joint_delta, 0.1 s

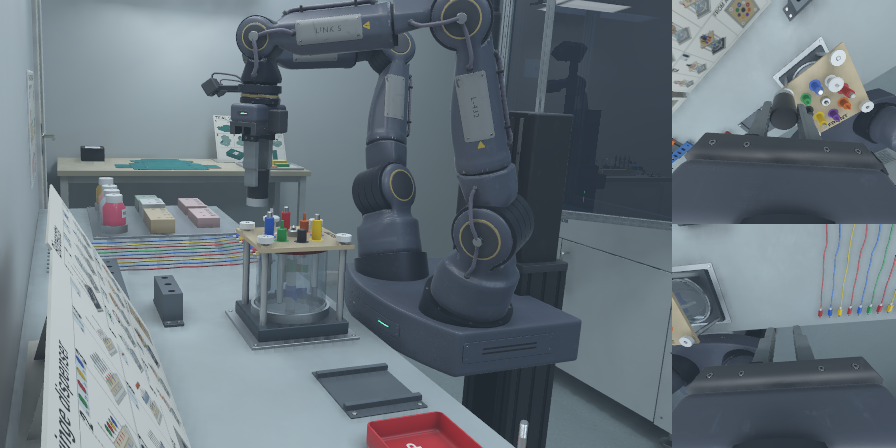R joints -15 -11 -19 105 -24 85 -2, 311 -339 282, 0 0 -100, 0 -100 0, 25. L joints -54 27 -25 84 -6 82 -12, 416 31 287, 0 0 -100, -69 -73 0, 35. Torso joints 526. Base. Camera 722 1091 432, -38 -90 -19, -92 38 5

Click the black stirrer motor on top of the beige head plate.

R500500500500500500500500 L443475525538496505543465 B500500500
